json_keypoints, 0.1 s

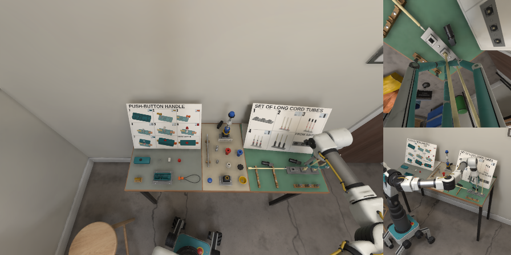R 666 -496 91, 1 -19 -98, 57 -81 16, 3, tips 0 -10 199, 7 5 199, -4 2 198. Base. Camera 145 12 1012, 51 17 -84, 32 -95 -1
{"arm": {"points": [664.5, -473.6, 209.3, 659.3, -487.0, 89.6, 672.2, -505.3, 93.2], "thumb": [0.0, -10.0, 198.8], "index": [7.0, 4.5, 198.7], "middle": [-4.4, 2.2, 198.2]}, "base": [0.0, 0.0, 0.000]}

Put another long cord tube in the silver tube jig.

{"arm": {"points": [664.5, -473.9, 206.2, 660.1, -488.3, 86.8, 671.5, -504.5, 90.0], "thumb": [0.0, -5.5, 197.3], "index": [3.1, -1.4, 196.8], "middle": [-2.6, 1.2, 197.9]}, "base": [0.1, 0.0, 0.000]}
